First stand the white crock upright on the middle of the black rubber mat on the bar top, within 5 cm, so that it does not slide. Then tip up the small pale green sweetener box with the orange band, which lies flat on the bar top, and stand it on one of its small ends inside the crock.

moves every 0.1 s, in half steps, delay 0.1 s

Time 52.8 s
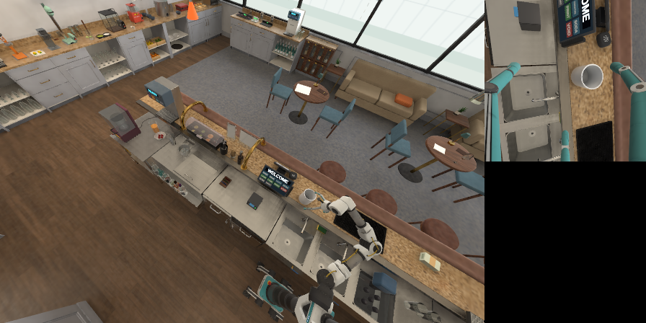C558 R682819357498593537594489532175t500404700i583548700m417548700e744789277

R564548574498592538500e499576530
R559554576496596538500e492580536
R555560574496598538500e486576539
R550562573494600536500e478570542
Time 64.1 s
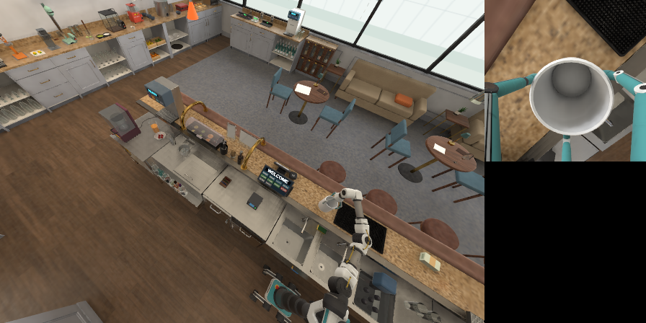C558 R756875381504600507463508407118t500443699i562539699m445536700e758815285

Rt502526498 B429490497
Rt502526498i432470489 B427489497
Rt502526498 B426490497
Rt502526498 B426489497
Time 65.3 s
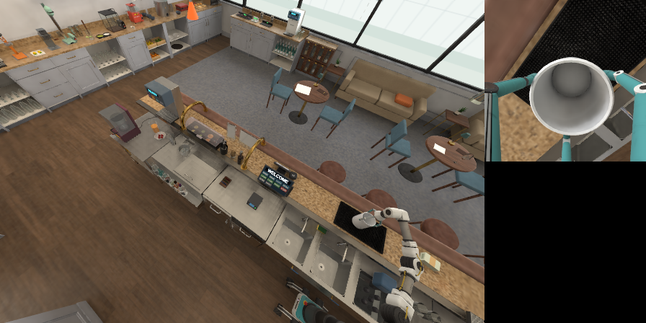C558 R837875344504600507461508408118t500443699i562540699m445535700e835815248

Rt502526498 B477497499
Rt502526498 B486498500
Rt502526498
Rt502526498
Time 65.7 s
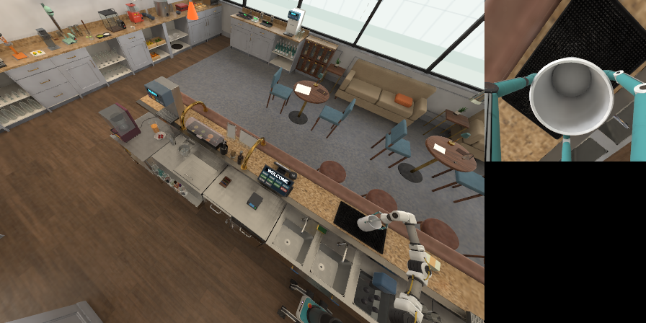C558 R847875339504600507460508409118t500443699i562540699m445535700e845815243

Rt502526498
Rt502526498
Rt502526498
Rt502526498i431471489
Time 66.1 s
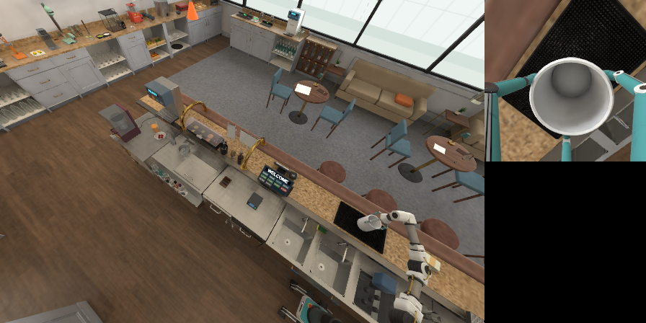C558 R846875339504600507461508408118t500443699i562540699m445535700e845815243

Rt502526498
Rt502526498
Rt502526498i431470489
Rt502526498
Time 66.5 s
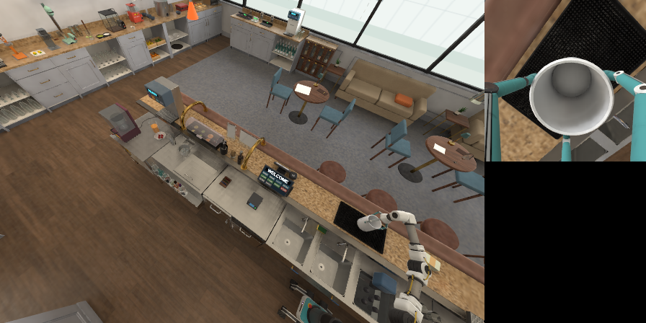C558 R846875339504600507461508408118t500443699i562540699m445535700e845815243

Rt502526498
Rt502526498
Rt502525498
R498496494t502525498
R500504494t502526498
R500518494t502526498
R502532496t502526498
R500538497498500501500t502525498
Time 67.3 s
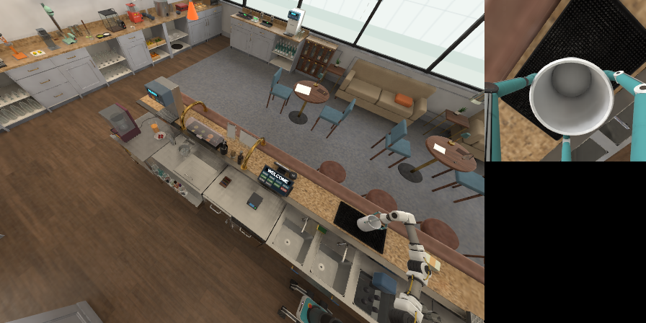C558 R846877339504600507461508408118t500443699i562540699m445535700e845816243

R500538497t502523499i439470492m551476492
R499528496t501510500i471488501m525491500
R498514494t500501500i501500500m500501500
R498502494t500500499i501501500m500502500
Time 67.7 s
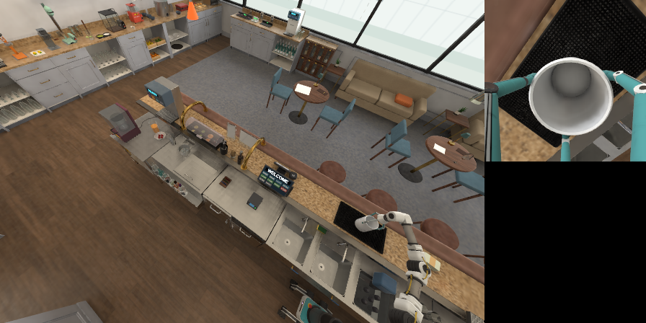C558 R847885340503600507461507408118t500442700i562540699m444534700e845817243

R498498494t500499500i501501500m499502500
R496498495500500500500t500498500i501501500m499502500
Rt500497500i502502500m498503500
R499498496t500486500i508503500m492504500
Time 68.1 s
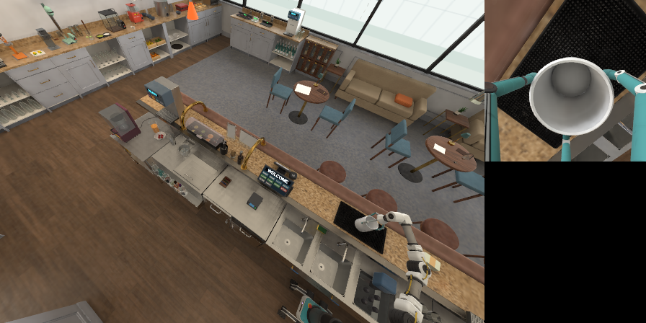C558 R847885339503600507460508408124t500440699i565541699m442537700e845817243

Rt500481500i512504500m487505499
Ri508501500m490503499
Ri502499500m496500499
Ri497497500m501498500
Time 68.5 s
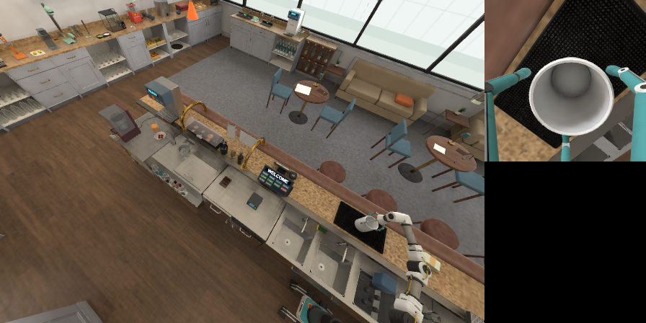C558 R847885339503600507460508408152t500422699i576545699m430541700e845817243

Ri496497500
Ri496498500
Ri497498500
Ri497498500
hold
hold
hold
R497498497
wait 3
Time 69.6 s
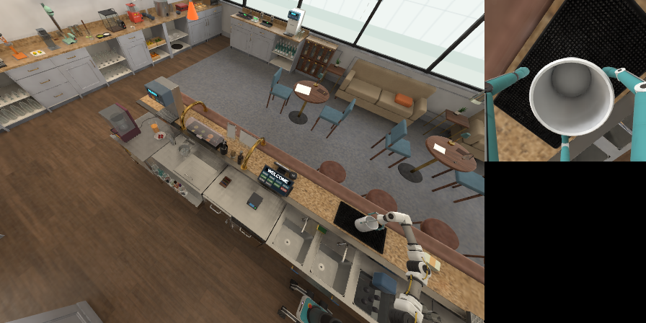C558 R847885339503600507460508408146t500421699i569540699m431540699e845817243

R497486497
R497472497
R496444495
R499422493
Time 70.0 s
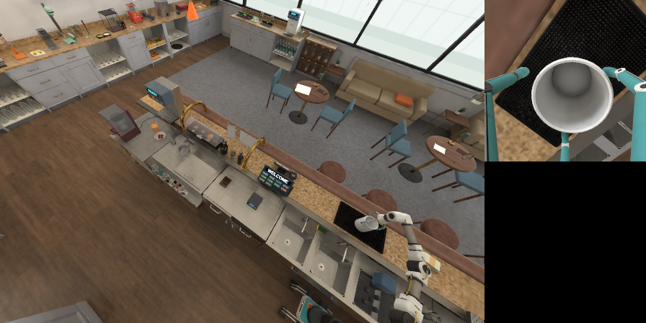C558 R847883340503600507460508408146t500421699i569540699m431540699e844817243

R504400489e480488520
R514394483499500498500t500504500i497498500m503499500
R532408470497498497500t500506500i492495500m507496500
R553432454495498494500t500506500i495497500m509495500
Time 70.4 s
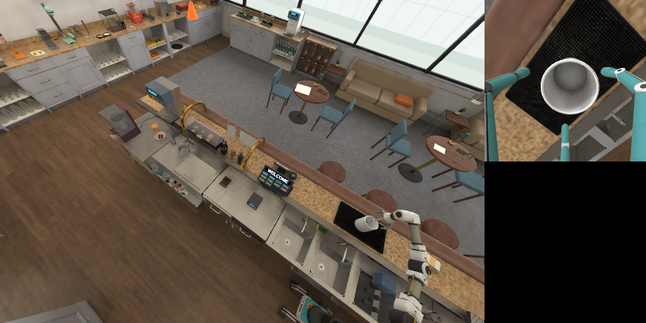C558 R848867338503600507460508408142t500423699i567539699m433539699e844814244

R577462436493498492500t500506500i495497500m504497500
R595480424494498490500t500503500m502499500
R604494419494496490500t500512501i484491501m513492501e540498455
R606502417494496490500t500502500i498499500m502499500e541492452
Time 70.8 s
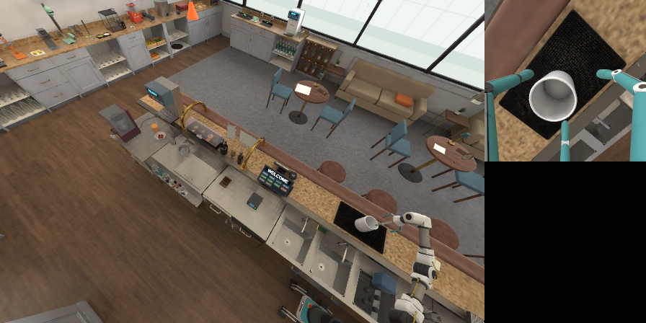C558 R862860328508600503462506408127t500430699i560535699m439535699e848812239

R603512417492496491500e536490450
R601522419492496491500e534490447
R601532419492496491500t500499500e531502453
R600540423492496491500e525512455
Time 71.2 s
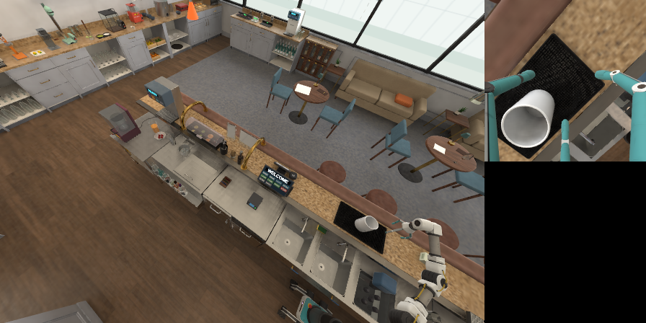C558 R880863314513599500465504406123t500432699i559534699m441534699e857811228

R598546424492496491500e522518458
R597550422492496491500
R597552422492496491500
R597552422491496489500
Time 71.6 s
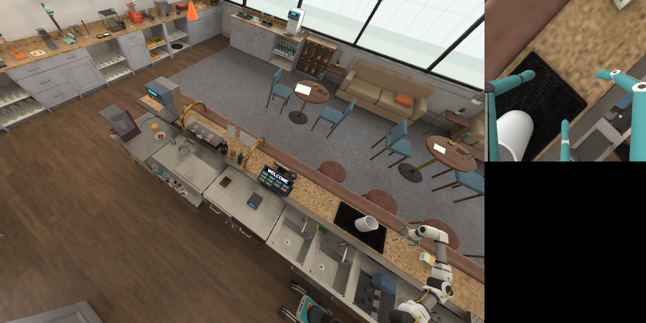C558 R898871301518598495467502405123t500432699i559534699m441534699e863813217

R597552422492496488500
R595552424492498488500
R595552424494498490500e510526478
R595550424492496491500e505530485
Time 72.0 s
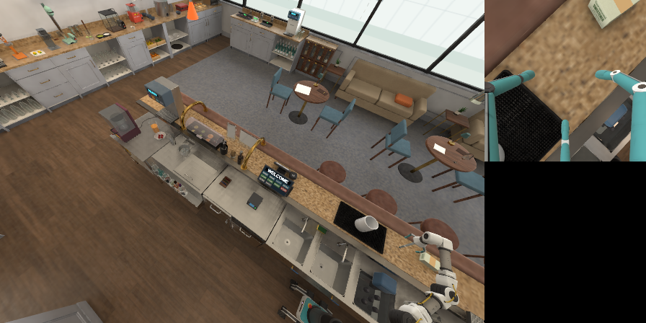C558 R916881288525597491469499405123t500432699i559534699m441534699e866814209

R595550424492496491500
R594550425492496491500
R586546429494496490500
R574540439495496491500
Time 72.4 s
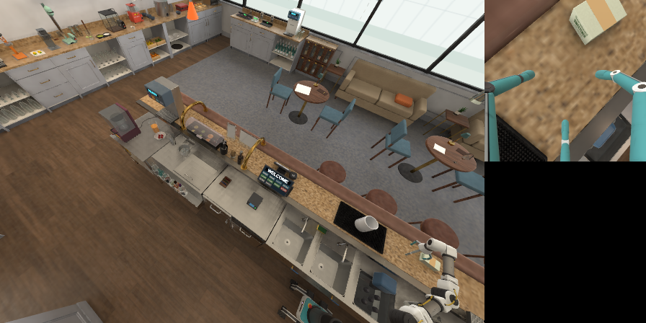C558 R934890274529595487471496404123t500432699i559534699m441534699e868818204

R553528454496498493500
R534518469
R513506484
R503500492
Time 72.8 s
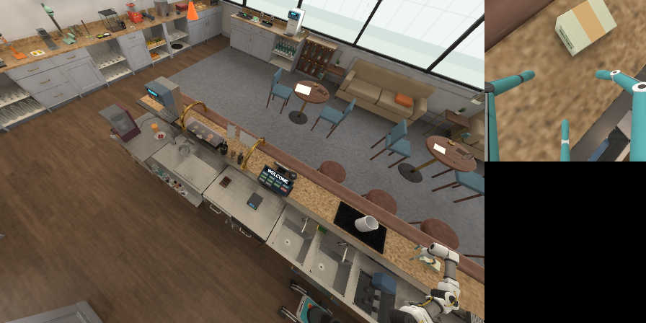C558 R944895267533593486472495404123t500432699i559534699m441534699e869820202

hold
hold
hold
hold
B494498500
